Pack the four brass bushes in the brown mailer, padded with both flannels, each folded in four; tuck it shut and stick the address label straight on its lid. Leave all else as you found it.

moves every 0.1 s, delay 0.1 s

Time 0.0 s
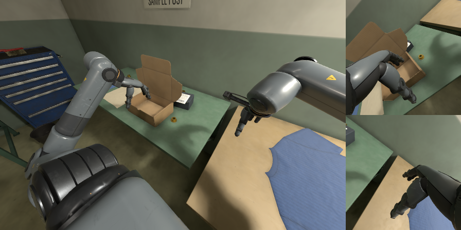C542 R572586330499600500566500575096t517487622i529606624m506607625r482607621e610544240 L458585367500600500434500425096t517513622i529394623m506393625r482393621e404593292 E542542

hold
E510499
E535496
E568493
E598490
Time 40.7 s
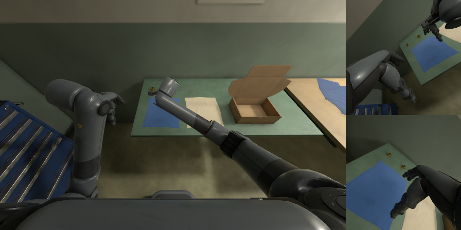C552 R494632378500600500499500600096t517487622i529606623m506607625r482607621e559602289 L439602330500600500501500400096t517513622i529394623m506393625r482393621e425621247 E500552

B557500493
B551500495
B542500494
B531500495
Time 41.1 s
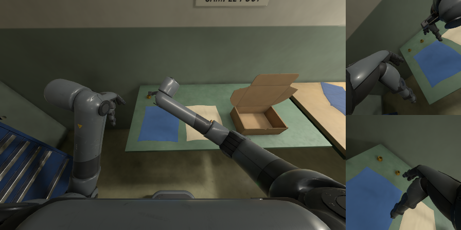C552 R494632377500600500499500600096t517487622i529606623m506607625r482607621e559602289 L439602330500600499501499400096t517513622i529394623m506393625r482393621e425621247 E500552

B518500498
hold
hold
hold
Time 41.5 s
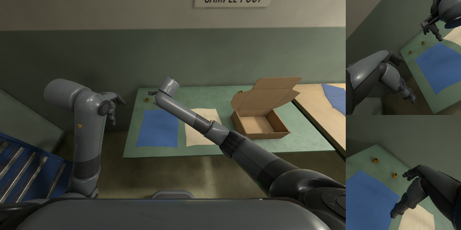C552 R494632377500600500499500600096t517487622i529606623m506607625r482607621e559602292 L439602330500600499501499400096t517513622i529394623m506393625r482393621e425621250 E500552

hold
hold
hold
hold
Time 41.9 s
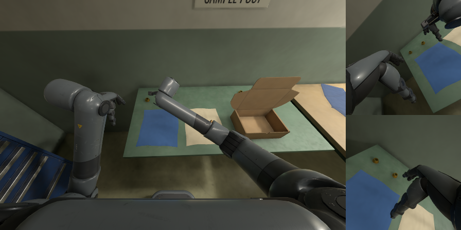C552 R494632377500600500499500600096t517487622i529606623m506607625r482607621e559602292 L439602330500600499501499400096t517513622i529394623m506393625r482393621e425621250 E500552

hold
hold
hold
R502504503t500504501i500496501m500496500r500496500 L502508511t500496501i500504501m500504500r500505500
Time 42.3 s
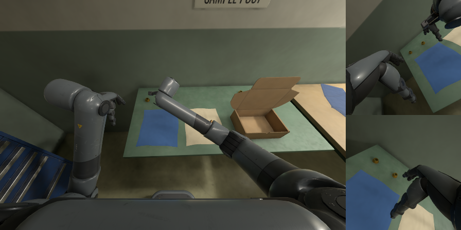C552 R494632378500600500499500600096t517487622i529606623m506607625r482607621e559602293 L439602330500600500501500400096t517513622i529394623m506393625r482393621e425621251 E500552

R505508505t500509502i499491501m500490500r501490500e505497502 L505515520t500491502i499509501m500510500r501510500
R507510506500501500500t500510501i499489501m500488500r501488500e506497502 L506518524500501500500t500490501i499511501m500512500r501512500
R507510506t500512501i499488500m500488500r501489500e504499501 L506519526t500488501i499512500m500512500r501512500
R507511506500501500500t500512500i499488500m500488500r501488500 L506521529t500488500i499512500m500512500r501512500
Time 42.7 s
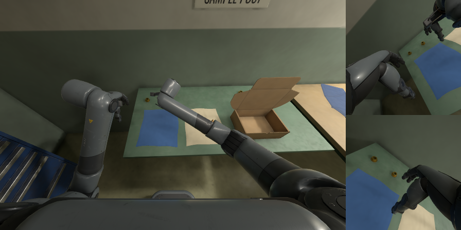C552 R496636380500600500500500600083t517497624i528595625m506596625r483596621e561602293 L441609338500600499500499400083t517503624i528405625m506404625r483404621e425621252 E500552

R507511507500501500500t500511500i499488500m500488500r501488500 L507523531501501500500t500488500i499512500m500512500r501512500
R508513508500501500500t500511500i499488500m500488500r501488500 L508525534t500489500i499512500m500512500r501512500
R508515508500501500500t500511500i499489500m500488500r501488500 L509527536500501500500t500489500i499511500m500512500r501511500
R508517509500502500500t500510500i500495500m500495500r500495500 L509529539501501500500t500491500i500505500m500505500r500505500
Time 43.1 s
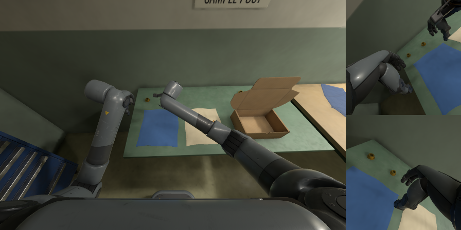C552 R499641383500600500502500600055t517510624i527580625m506582625r484582621e561602293 L444619353500600499499499400054t517489624i527420625m506418625r484419621e426620256 E500552

R507517509t500502500i500496500m500495500r500496500 L509530540501501500500t500498500i500504500m500505500r500504500
R505517508t500502500r500498500e502497503 L509532540501501500500t500498500
R505518508i500498500m500499500e502496504 L508533539501501500500m500501500
R505517509t500509499i500495499m500498499 L508534534t500491499i500506499m500503499
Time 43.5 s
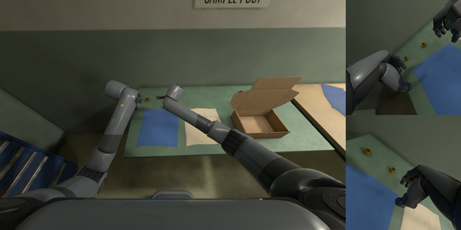C552 R502648387500600500503500600043t517516624i526575625m506576625r485576621e561601293 L448633370500600499497499400043t517484624i526425625m506425625r485424621e429618265 E500552

R504517507t500501500i500499500m500499500 L507535530t500499500i500501500m500501500
R503516506t500501500i500501500 L506535527t500499500i500499500
R502514506t500498500 L505533525t500502500m500499500
R502513506 L504529522m500499500
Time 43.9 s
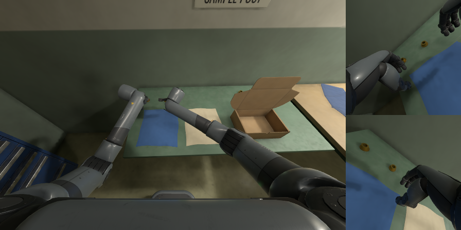C552 R504656390500600500503500600039t517519624i526574625m506575625r485575621e559601294 L451648383500600499497499400039t517481624i526426625m506426625r485424621e432615272 E500552

R502512505 L504527520
R502511504 L505525518
R502510504 L504522516
L502513509
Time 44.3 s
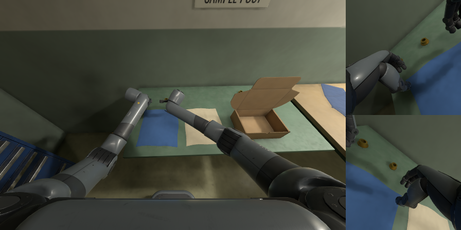C552 R505661392500600500503500600039t517519623i526575625m506575625r485575621e556600294 L453660391500600499497499400040t517481623i526425625m506425624r485424621e436612279 E500552

L501504503
hold
hold
hold
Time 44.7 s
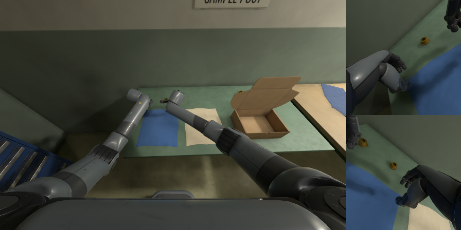C552 R505662392500600500503500600040t517519623i526575625m506575625r485575621e556600295 L453662393500600500497500400040t517481623i526425625m506425624r485424621e438611281 E500552

hold
R501508500 L499507499
R501514499 L498513497
R501517498500500501500 L498516497
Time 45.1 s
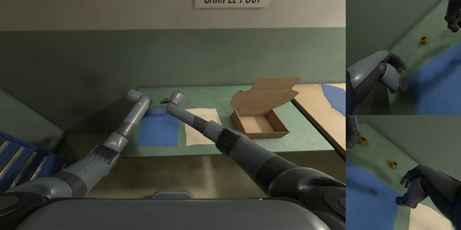C552 R505664392500600500503500600040t517519623i526575625m506575625r485575621e555600294 L453664393500600500497500400040t517481623i526425625m506425624r485424621e438611281 E500552

R501515499 L498514498
R502509500 L499509498
R501502500
Rm500501500
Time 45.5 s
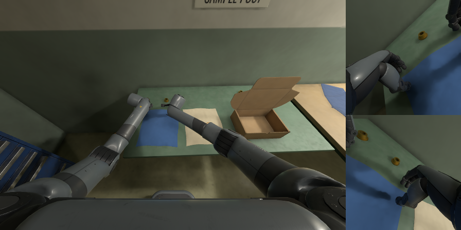C552 R506669392499600500503500600040t517519623i526575625m506575625r485575621e553601293 L452669392500600500497500400040t517481623i526425625m506425624r485424621e438611280 E500552

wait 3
R500500500
R500501500 L500500500
L500501500
R499501500
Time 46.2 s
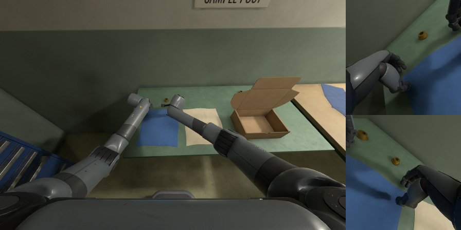C552 R506670392499600500504500600040t517519623i526575625m506575625r485575621e553601293 L452669392500600500497500400040t517481623i526425625m506425624r485424621e438611280 E500552

R499501500 L500501500
R500501500 L500501500
R500501500 L500501500
R500502499 L501501500
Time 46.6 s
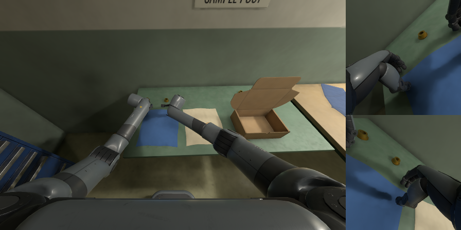C552 R506670392499600500503500600040t517519623i526575625m506575625r485575621e553601293 L452670392500600500497500400040t517481623i526425625m506425624r485424621e438611280 E500552

hold
L500501499
hold
hold
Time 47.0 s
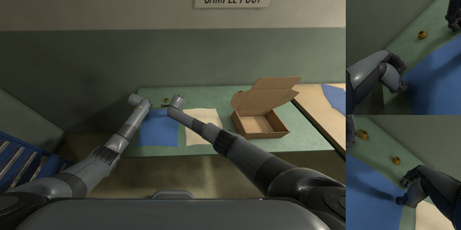C552 R505670392499600500503500600040t517519623i526575625m506575625r485575621e553601293 L452670392500600500497500400040t517481623i526425625m506425624r485424621e438611280 E500552

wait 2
R500501500 L500501500
R500502500
R500502500 L500502500
R500501500
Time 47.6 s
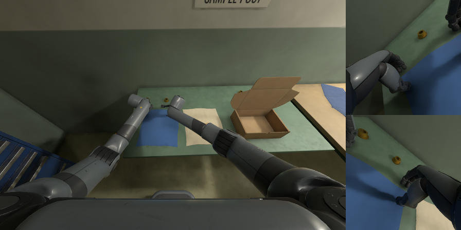C552 R506671392499600500503500600040t517519623i526575625m506575625r485575621e553601293 L452671392500600500497500400040t517481623i526425625m506425624r485424621e439611280 E500552

R500501500 L500502500
R500502500
R500502500 L500501500
R500502500 L500501500
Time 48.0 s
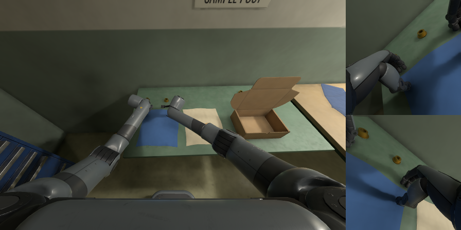C552 R505672392499600500503500600040t517519623i526575625m506575625r485575621e552601293 L452671392500600500497500400040t517481623i526425625m506425624r485424621e439611280 E500552

R500502500 L500502500
L501502500
L500502500
R501503500 L500502500
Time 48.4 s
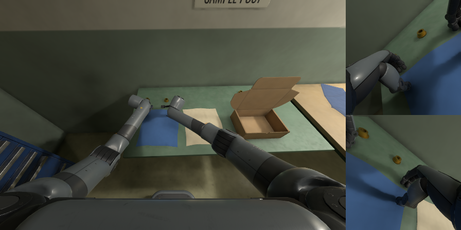C552 R505672392499600500503500600040t517519623i526575625m506575625r485575621e551601294 L452672392500600500497500400040t517481623i526425625m506425624r485424621e439611281 E500552

L500503500
R500502499
R500502500
hold
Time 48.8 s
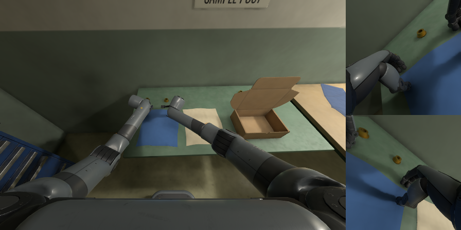C552 R505672392499600500503500600040t517519623i526575625m506575625r485575621e551601294 L452672392500600500497500400040t517481623i526425625m506425624r485424621e439611281 E500552

hold
R500503500t500499501 Lt500501500
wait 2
R501503500t500505500i500495500m500495500r500495500 Lt500496500i500505500m500505500r500505500
Rt500506500
Ri500495500m500495500r500495500 Li500505500m500505500r500505500
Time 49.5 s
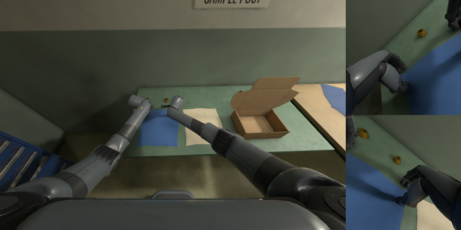C552 R505672392499600500503500600037t517520624i526573625m506573625r485573621e551601294 L452672392500600500497500400037t517481623i526427625m506427624r485427621e439611281 E500552

Rt500506500i500495500m500495500r500495500 Lt500496500i500505500m500505500r500505500
Rt500506499i500495500m500495500r500495500 Lt500496500i500505500m500505500r500505500
R501503500t500506499i500495500m500495500r500494500 Li500505500m500505500r500505500
Rt500506500i500495500m500495500r500494500 Lt500496500i500505500m500505500r500505500
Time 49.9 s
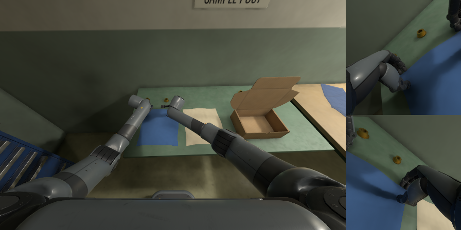C552 R505672392499600500503500600025t517526624i525566625m506567625r486567621e551601294 L452672392500600500497500400027t517477623i525434625m506433624r486433621e439611281 E500552

Rt500504500i500495500m500495500r501494500 Lt500496500i500505500m500505500r500505500
Rt500504500i500495500m500495500r501494500 Lt500496500i500505500m500505500r500505500
Rt500505500i500495500m500495500r501494500 Lt500495500i500505500m500505500r500505500
Rt500505500i499495500m500495500r501494500 Lt500495500i499505500m500505500r500505500
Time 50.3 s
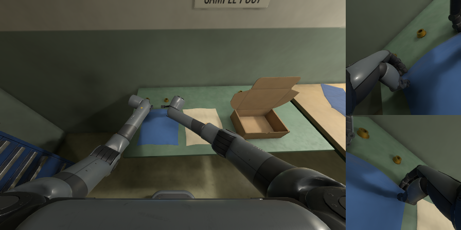C552 R505672392499600500503500600014t517530624i525561625m506561625r486559621e552601294 L452672392500600500497500400019t517474624i525439625m506439625r486439621e439611281 E500552

Rt500505500i499494500m500495500r501494500 Lt500495500i499506500m500505500r500506500
Rt500506500i499494500m500495500r501494500 Lt500494500i499506500m500505500r500506500
Rt500506500i499494500m500495500r501494499 Lt500494500i499507500m500505500r501506500
Rt500506500i499493499m500494500r500494499 Lt500494500i499507499m500505500r501506500
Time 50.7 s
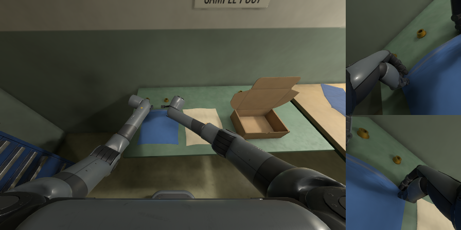C552 R505672392499600500503500600003t517535624i524555625m506555625r487552621e551601294 L452672392500600500497500400008t517469624i524445625m506445625r487446621e439611281 E500552

Rt500507500i499494499m500494500 L499503500t500494500i499507499m500506500r501506500
Rt500508499m500494499r500498500 Lt500494500m500506500
Rt502517494i499489496m500494497 Lt500493500
Rt504530487i498481492m500490494 Lt500493499
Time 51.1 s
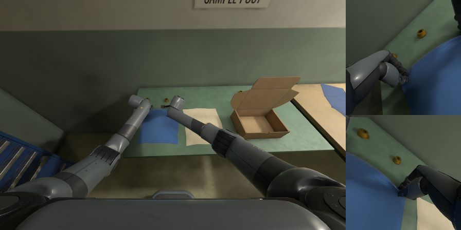C552 R505672392499600500503500600000t517537625i524552626m506552626r487547621e552601294 L452672392500600500497500400000t516464624i524452624m506451625r487452621e439611281 E500552

Rt506540479i498475488m500487492 L499503500t500491499
Rt506540480 Lt500491499
Lt501489497i500503499m500503498
Rm500487493 L499503500500500500500t503477491i499511495m500507496
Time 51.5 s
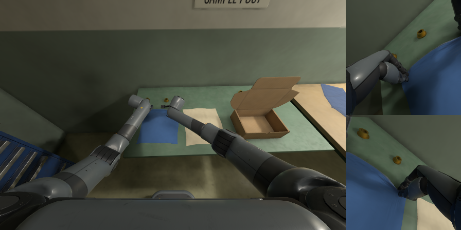C552 R505672392499600500503500600000t515538625i524551625m506551626r487547621e552601294 L452672392500600500497500400000t516462625i524451624m506451626r487453621e439611281 E500552

Lt505465483i499518491m500510494
Lt506463480i498521489m500511493
hold
hold
Lt507467482
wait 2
R501498500 L499498499501500500500
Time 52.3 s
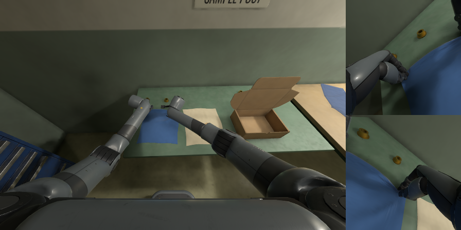C552 R505672392499600500503500600000t515538624i524551625m506551626r487547621e552601294 L452672392500600500497500400000t515456623i524451624m506451625r487453621e439611281 E500552

R501493499501500499500 L499493498502500500500
R501488497502500499500 L500488497502500500500
R500486494503500499500 L500485495502500500500
R500485492503500500500 L500485492503500499500
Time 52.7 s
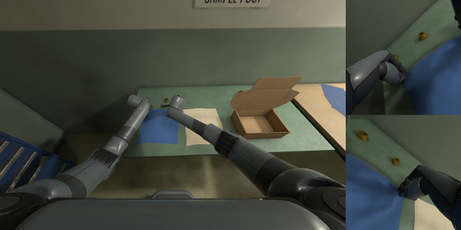C552 R505668391500600502504498600000t515539624i524551625m506552626r487547621e554602292 L452668391500600503497503400000t515456623i524451624m506451625r487453621e438613278 E500552

R500485491503500500500 L499485491504500499500
R499485491503500500500 L499486491503500500500
R499487492503500500500 L500487492503500500500t502502501i500501500m500499500r500498500
R500489492503500500500 L500489493503500500500i500498500m500497499r500496500
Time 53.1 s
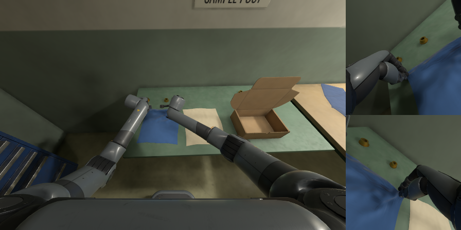C552 R505662388500600507503493600000t514539624i524550625m506552626r487547621e560605290 L452662388500600508497508400000t515456623i524451625m506451625r487453621e436616273 E500552

R500491494 L500491494502500500500t502501500m500498499
R500495496501500500500 L500495496t501500499i500499500m500498500
Lt501494498i500503499m500501500
Lt501493498
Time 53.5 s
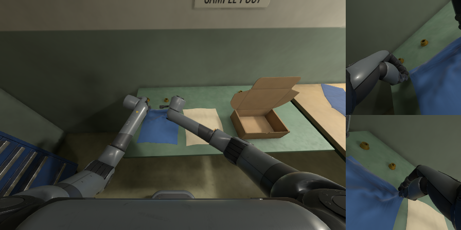C552 R505659386501599510504490599000t514539624i524550625m506552626r487547621e563606288 L452659385500599510497510401000t516459624i524448625m506449625r487449621e435618269 E500552

Lt501496499i500502499
Lt501498499i500501499m500501499
hold
hold
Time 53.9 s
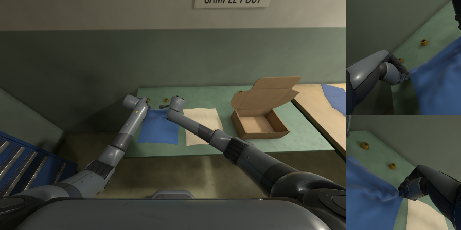C552 R505659386501599510504490599000t514539624i524550625m506552626r487547621e563606288 L452659385500599510497510401000t516458623i524448625m506449625r487449621e435617269 E500552

Lt501496499i500502500
L501500501500501500500t501498499i500501500m500499500r500498500
L502502502499502500500t500507501i501493501m500492501r499492500
L503504504497503500500t500518500i502483500m500486501r498483501
L504505505496504501500t500522500i502480500m500484500r498480500
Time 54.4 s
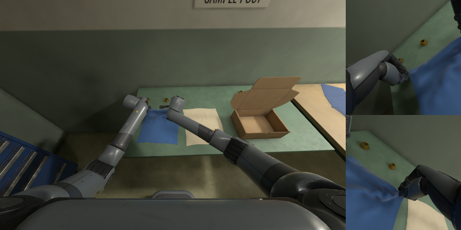C552 R505659386501599510503490599000t514539624i524550625m506552626r487547621e563606288 L452659386501600510495510401000t516459623i524447625m506447625r487446621e435617270 E500552

L505506505496504501500t500516499m500488499r499487499
L506507505495505500500t500508500m500491500r499493499
L505508504496505500500t501502500m500494500
L504508504497504501500
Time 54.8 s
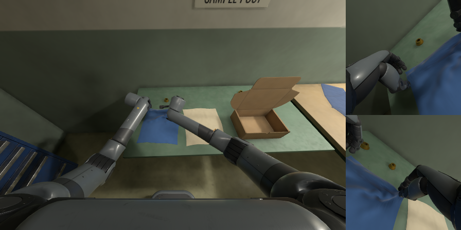C552 R505659386501599510503490599000t514539624i524550625m506552626r487547621e563606288 L454662388501600503489503401034t516479623i526427625m506430625r485428621e435614275 E500552

L504508504
L503508503500501500500
L502507502
L502507501500501500500
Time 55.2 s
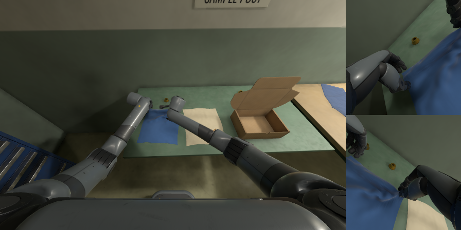C552 R505659386501599510504490599000t514539624i524550625m506552626r487547621e563606288 L456666389500600500485500401037t517480623i526427625m506427625r485427621e436612278 E500552

L502505501
hold
hold
hold
